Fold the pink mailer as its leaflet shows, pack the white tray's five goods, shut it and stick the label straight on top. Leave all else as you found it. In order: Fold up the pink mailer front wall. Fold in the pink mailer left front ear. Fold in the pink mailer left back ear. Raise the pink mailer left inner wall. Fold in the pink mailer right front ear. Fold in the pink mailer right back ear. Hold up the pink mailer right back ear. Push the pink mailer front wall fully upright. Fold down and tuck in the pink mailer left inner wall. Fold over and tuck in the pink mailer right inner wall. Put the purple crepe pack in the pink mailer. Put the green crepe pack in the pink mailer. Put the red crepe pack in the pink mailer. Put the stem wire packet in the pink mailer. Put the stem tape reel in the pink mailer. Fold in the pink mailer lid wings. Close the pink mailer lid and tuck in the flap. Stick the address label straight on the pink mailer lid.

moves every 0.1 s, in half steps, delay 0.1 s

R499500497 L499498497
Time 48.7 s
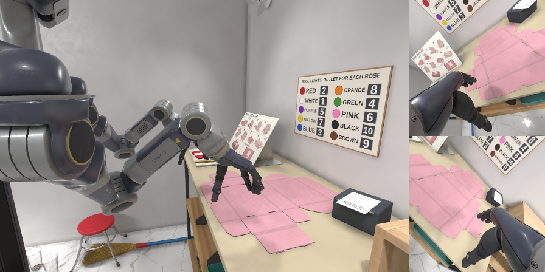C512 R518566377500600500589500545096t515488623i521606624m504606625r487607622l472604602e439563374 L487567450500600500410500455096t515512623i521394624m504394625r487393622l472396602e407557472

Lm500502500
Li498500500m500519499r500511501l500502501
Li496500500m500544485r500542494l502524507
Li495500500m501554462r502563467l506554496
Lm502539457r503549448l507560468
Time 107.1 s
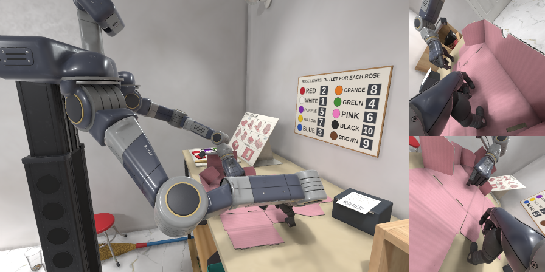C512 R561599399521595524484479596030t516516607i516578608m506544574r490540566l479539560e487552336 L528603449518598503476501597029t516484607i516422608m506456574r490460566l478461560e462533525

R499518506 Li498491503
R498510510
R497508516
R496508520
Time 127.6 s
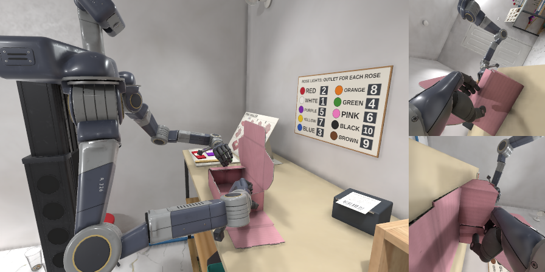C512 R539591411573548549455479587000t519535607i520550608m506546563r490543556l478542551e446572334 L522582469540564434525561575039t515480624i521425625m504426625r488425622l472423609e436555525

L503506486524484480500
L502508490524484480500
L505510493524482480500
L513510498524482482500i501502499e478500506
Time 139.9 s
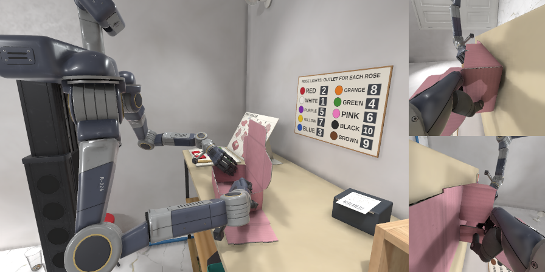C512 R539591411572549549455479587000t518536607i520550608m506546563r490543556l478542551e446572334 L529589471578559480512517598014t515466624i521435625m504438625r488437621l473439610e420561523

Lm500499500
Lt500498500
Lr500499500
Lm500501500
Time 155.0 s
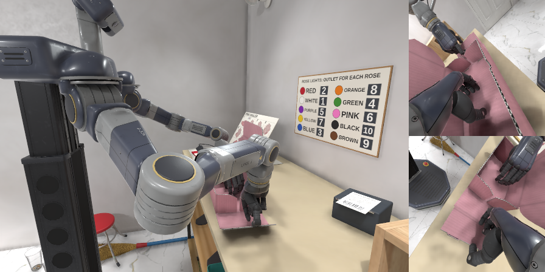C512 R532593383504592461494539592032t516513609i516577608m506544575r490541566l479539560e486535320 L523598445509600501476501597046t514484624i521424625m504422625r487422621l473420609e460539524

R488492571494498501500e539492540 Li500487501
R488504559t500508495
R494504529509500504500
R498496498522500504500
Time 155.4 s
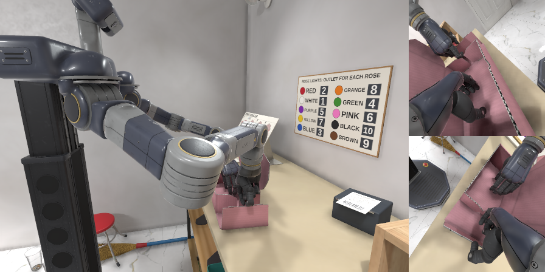C512 R530588395505590457493543590024t515521605i516577608m506544575r490541566l479539560e494531327 L523598446509600501476501597045t515482624i521422626m504422625r487422621l473420609e460539524

R502484478532500504500t501498499 Li500490500
R503476474536500503500t500496501 Lt504501501
R504484470536500503500t500494503 Lt504501501
R503498466536500503500t500494503 Lt503501501
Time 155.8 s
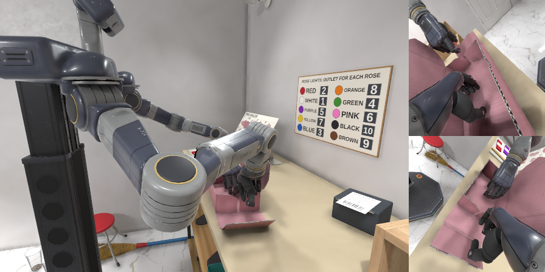C512 R530585393503597475493525597023t516522604i516577608m506544575r490541566l479539560e487536321 L523598446509600501476501597045t515482624i521422625m504422625r487422621l473420609e460539524

R505508464534500503500e444534476 Lt503502501i499490501
R505510464534500503500
R505514464534500503500
R505522464534500503500 Lt503502500
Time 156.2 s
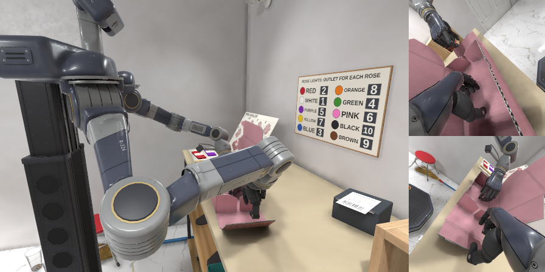C512 R531586385500600505492495600029t516516607i516577608m506544575r490541566l479539560e475543316 L523598446508600502476500597045t515483625i521423625m504422625r487422621l473420609e460538524

R504536468534500503500t499500500 Lt503502500
R505546476532500502500 Lt503503500
R502540500524498503500
R497530526516498501500
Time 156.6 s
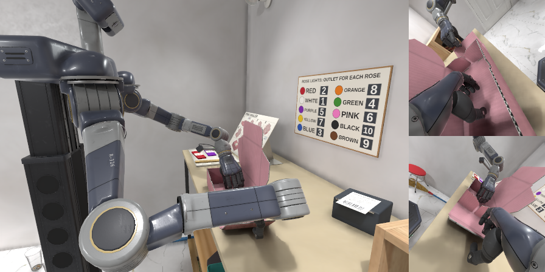C512 R532594380499596530493470595029t516516607i516577608m506544575r490541566l479539560e466553318 L523598446509600501476501597045t515483624i521423625m504422625r487422621l473420609e460538524

R497524536512500500500e499516514 Li500488500
R498518532510500502500e500512512
R498510518
Lt503503501i499488501
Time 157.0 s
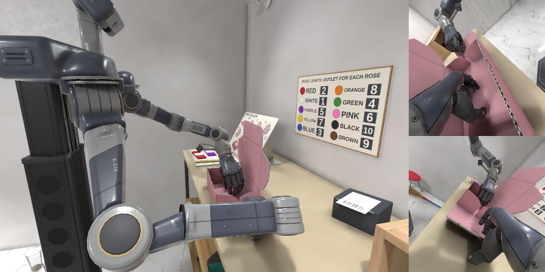C512 R531598387497593538492462592029t516516607i516577608m506544575r490541566l479539560e466557322 L523598446508600502476500597045t515483624i521423625m504422625r487422621l473420609e460538524

hold
hold
Rt501506499i501495500 Lt503504501
R502498500498500500500
Ri501495500
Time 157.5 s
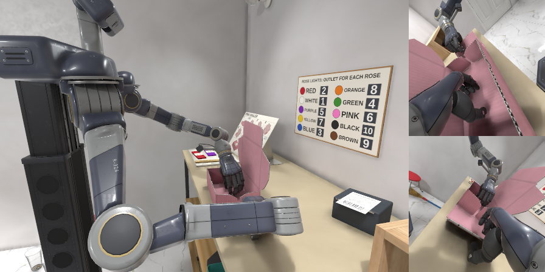C512 R531598387497593538492462592025t516519607i516575608m506544575r490541566l479539560e466557322 L523598446508600502476500597045t515483625i521423625m504422625r487422621l473420609e460538524

R500498500498502500500i500495500
Rt500501500i500495500 Lt503505500i500487501
R500500500498500500500t500499500i500495500
Rt500496500i501495500
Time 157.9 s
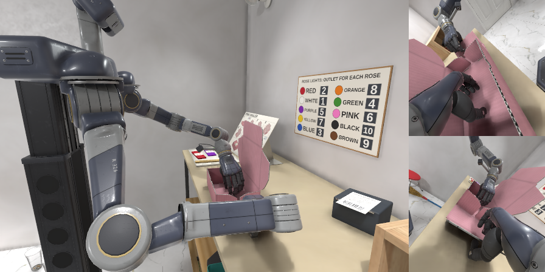C512 R531597387498593536493464593018t516523606i517568608m506544574r490541566l479539560e465557322 L523598446509600502476500597045t515483625i521423625m504422625r487422621l473420609e460538524

R502498500498500500500i501495500
Ri501495500
R500498500498500502500i500495500 Li500486500
R500498502498500502500i500495500
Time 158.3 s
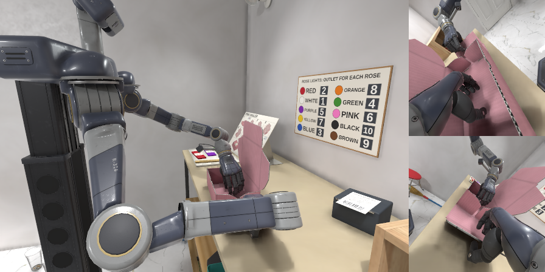C512 R531597387498594535493465593019t517519606i518563608m506543574r490541566l479539560e466557321 L523598446509600501476501597046t515484624i521423625m504422625r487422621l473420609e460539524

R500498502498500500500i500495500
R500498500498500500500i501495500 Lt503505501
Ri501494499 Li500486501
R500498500498500500500i501494499 Lt503506501
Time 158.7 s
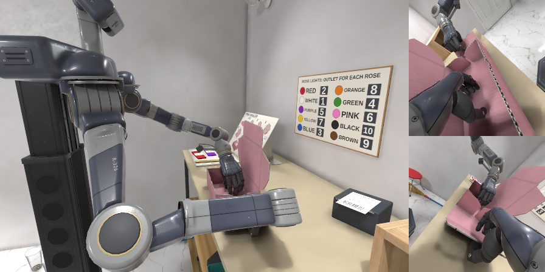C512 R531597387498594534493466594016t517519606i519557608m506543574r490541566l479539560e466556321 L523598446508600502476501597045t515483624i521423625m504422625r487422621l473420609e460538524

Ri500499499
R502498500498500500500t500507499i501495497m500500499r500500499l500500499
Rt500503500i500498500m501500500r500499500l500499500 Li499485501
R500498500498500500500t500503500i500498501m500500501 Lt502506500
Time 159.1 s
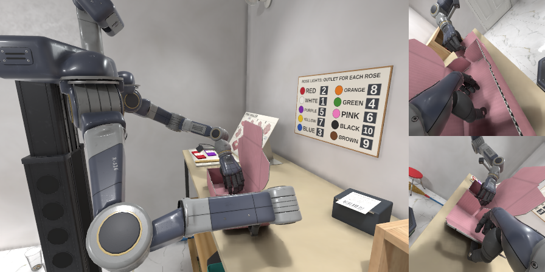C512 R531596387498595532493468594010t517522606i520552606m506543574r490541566l479539559e466556321 L523598446509600501476501597045t515483625i521423625m504422625r487422621l473420609e460538524

R500496502496502501500t501507498i501496497m500500499r500500499l500500499
R498484508488502500500t502516495i503488491m500500497r500500497l500500497 Lt502506500
R499472516480500498500t503522491i504483486l501500497 Li500484500
R499464524472498498500t502517493i503488491m500500497r500500497l501501497 Lt502504500
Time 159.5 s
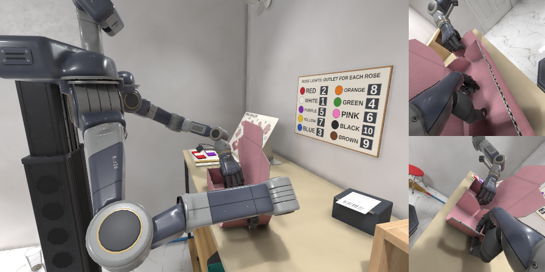C512 R531594388499597526493474596000t517531605i520546603m506543572r490540564l479539558e467555320 L523598446509600501476501597048t516486624i521423626m504422625r487422621l473420609e460539524

R498460528467500500500t502521489i504482486m500500497r500500497e548448485
R497460536466502497500t503521488m500500497r500500497l500500498 Lt501503501
R498462542464502497500t503521486i505481484m500500497r500500497l500500498
R496464550464502497500m500500497 Lt501502501
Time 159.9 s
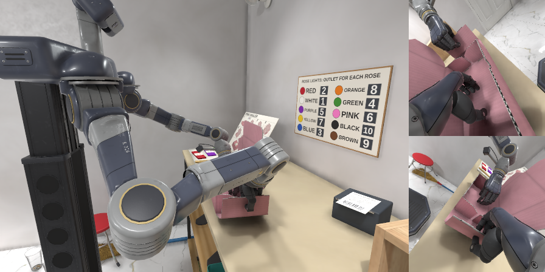C512 R530585393501600501492499600000t517532608i520546606m507543568r490541563l479540556e476545317 L523598446508600501476501597048t516486624i521423626m504422625r487422621l473420609e460539524

R497470558464502497500
R495478564466502497500t503522484i505482482m500500497r500500497l500501498 Lt501502500i501483499
R495486568466504497500 Lt501501500
R496498573470504498500e568454577
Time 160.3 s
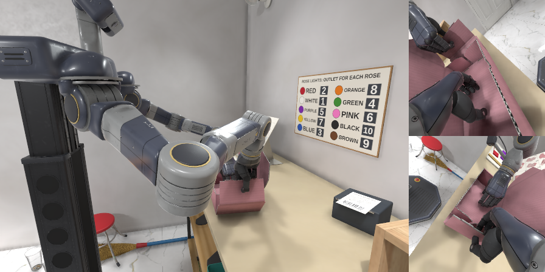C512 R529579401503597476492524597000t518532608i520545606m507544566r490542562l479541555e492532325 L523598446509600502476501597048t516486625i521423625m504422625r487422621l473420609e460539524

R496508573476504499500m500501498r500500497l500500498e557464581 Lt500499500i500492500
R496516562482504498500 Lt500490499i500504501m500503500
R499522547488504500500 Lt501481497i500511500m500505499
R501524525494504501500i505483483r499500497l500500498 Lt501476495i500514499m500506498
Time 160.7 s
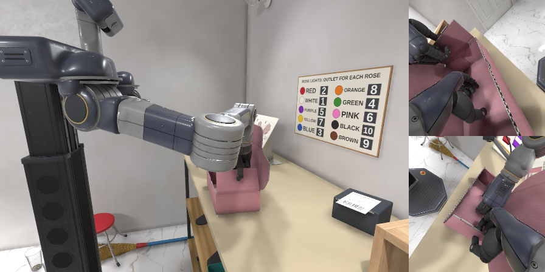C512 R527576415505589454493546588000t518532608i520545606m507545564r490544561l479542553e505522342 L523598446509600502475500597048t515484624i520418625m504424625r487422621l473420609e460538524

Lt501482496m500503499
Rr499500498 Lt499514502i501500501m500495501
hold
hold
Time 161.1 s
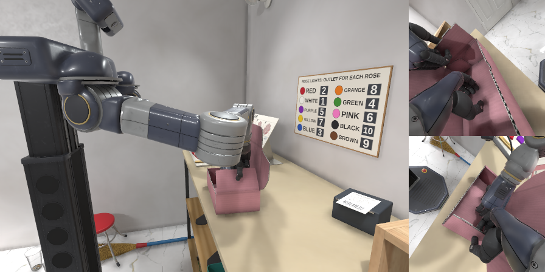C512 R527576416505587451493549587000t518531609i520544606m507545564r489545561l478542551e507521347 L523599444509600500476502597027t516468621i520424624m504427624r487422621l473420609e460539523

Lt500514502i502498502
R504502503500500500500 Lt500514502
Lt500514502
Lt500513501
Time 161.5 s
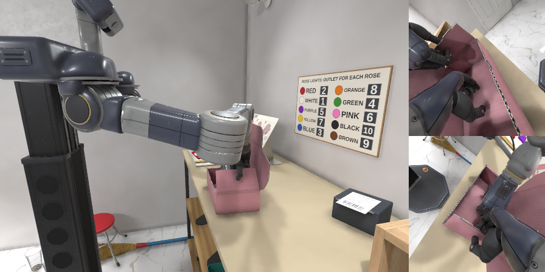C512 R527576416505586449492551586000t518532609i520545606m507546564r489546561l478542551e508521347 L523598445509600500475502597041t515479624i521423625m504422625r487422621l473420609e460539524

Lt500513501
R500500502500500500500 Lt500513501i501498501
hold
hold
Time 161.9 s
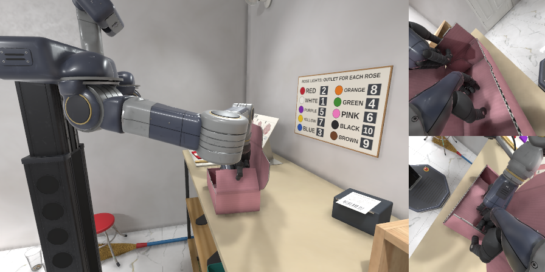C512 R527576416505586449492552585000t518532609i520546607m507546564r489546561l478542551e508520347 L523598445509600501475501597046t515484624i521423626m504422625r487422621l473420609e460539524

Li501497500
R500500502500500500500
Li500497500
Ri505481481
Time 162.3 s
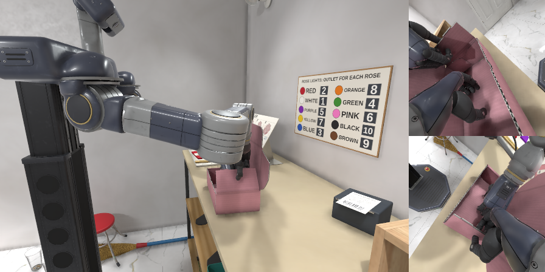C512 R527576416505585448491552585000t518533608i520546607m507545564r489545560l478542551e508520347 L523598445509600502475501597047t515485624i522423625m504422625r487422621l473420609e460539524

hold
hold
R501506504504502499500t501513492i503488491m500500499
R500514510510506500500t500501499i500499499m500500499r500500499 Lt500508500
R502520513510506500500t500499500i500501501m500499500r500499500 Li500498501
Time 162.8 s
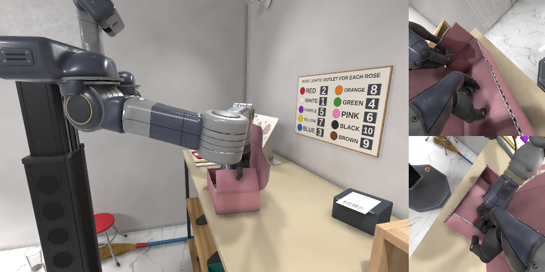C512 R527576416505586449491552585000t518533609i520546607m507545564r489545560l478542551e508521347 L523598445509600502475500597047t515485624i521422625m504422625r487422621l473420609e460538524

Rt500498499i499504501m500499500r500499500
R503518505504504501500t500498499i499505502
Rt500497498i498511501m500499502r500499500l500499501
R503512496t499490497i498520501m500500504r501495503l500498503 Lt501507501i501498501
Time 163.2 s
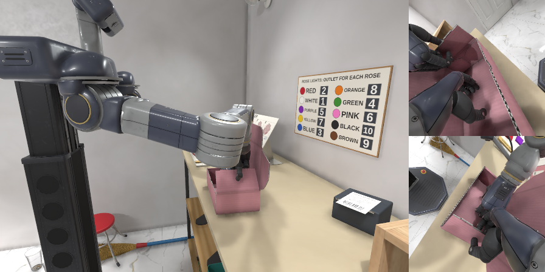C512 R527577418504588452493548587004t518527610i520547607m507546565r489546561l478542551e507522347 L523598445509600501475501597048t514485624i521422625m504422625r487422621l473420609e460539523

Rt498483501i497526500m500499507r501496503l501498506
Rt496482504m499500504r501494505l500499504 Lt501506501
Rt496487504i499510499m499499505r500498503
Rt495493502m500499503r500499501l500500502
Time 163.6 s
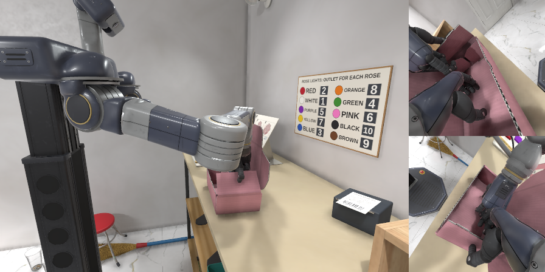C512 R528579417503588453494547588035t516509611i517574608m506544571r490541565l479540556e507523346 L523598445509600501475501597048t515486625i521422625m504422625r487422621l473420609e460538524

R500500502t496498502 Lt501505500
Rt497502501m500500501
Rt499504501i499501500l500500501
Rt501505500 Li500499501
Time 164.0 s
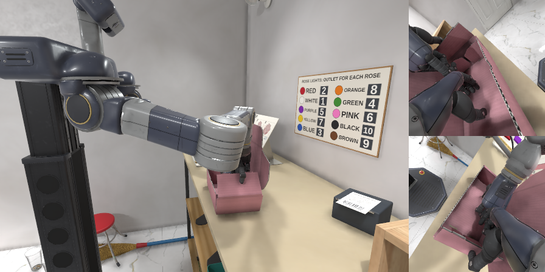C512 R527579418503588453494547588042t511503614i516577607m506543574r490540566l478540558e507523346 L523598445509600501475501597048t515485625i521422625m504422625r487422621l473420609e460539524

Rt502505500
R501492496504500499500t502505500
R503476486514500501500t503504500l501499501 Lt501504500
R503462474524498501500t502504499
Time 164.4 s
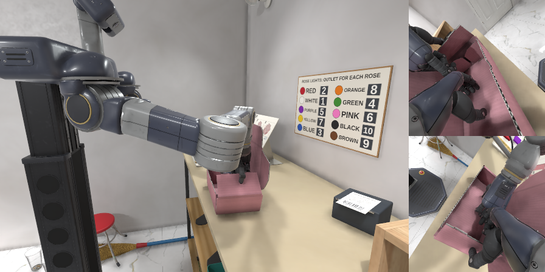C512 R527578417503589454494546588038t512508614i516578607m506544574r490540566l478540559e506523345 L523598445509600501476501597048t515485624i521422626m504422625r487422621l473420609e460539524

R503452466533498500500t502501500
R502448462538500502500t501500500
R499456463545498499500e439536427 Lt501503501
R498464467548498495500t500501498
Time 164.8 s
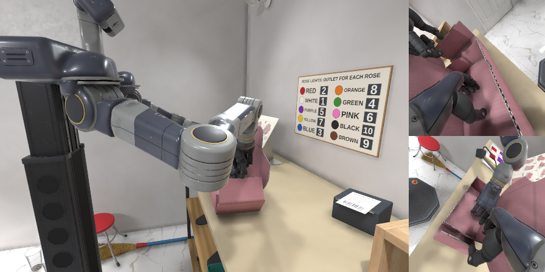C512 R528568411503597477493524597035t515511614i516578607m506544574r490540566l479539559e498527331 L523598445509600501476502597048t515485624i521422626m504422625r487422621l473420609e460539524

R498470471546498493500t500504495 Li501499500
R499478475540498494500t501505494 Lt502503500
R499486484529498496500 Lt502502500
R500492492517498497500
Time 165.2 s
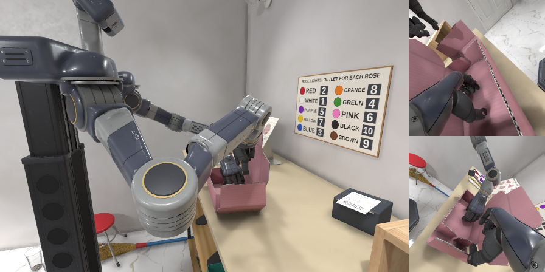C512 R528561406508599511492490599031t516515609i516578607m506544574r490540566l479539559e483539319 L523598445509600501475501597048t515485625i521422625m504422625r487422621l473420609e460539524

R500496498506500499500 Li500500501
hold
R500500502500500500500
Lt501501501
